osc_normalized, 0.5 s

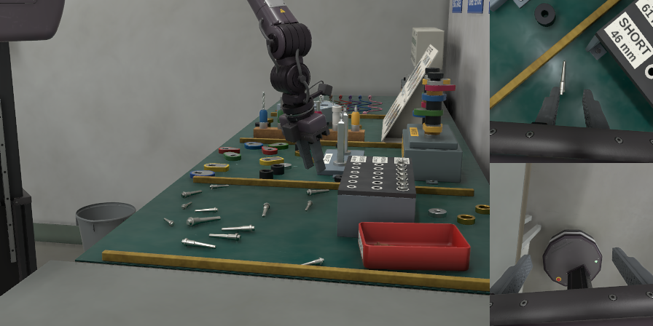R 403 -215 1004, 0 0 -100, -41 -91 0, 110. L 261 627 982, 0 32 -95, 100 2 1, 31. Base. Camera 1348 -226 1311, -83 51 -23, 53 85 -1

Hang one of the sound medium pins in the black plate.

[0.000, 0.000, 0.000, 0.000, 0.000, 0.000, -1.00, -0.087, -0.047, -0.178, -0.299, -0.001, -0.001, 0.44, 0.000, 0.000, 0.000]
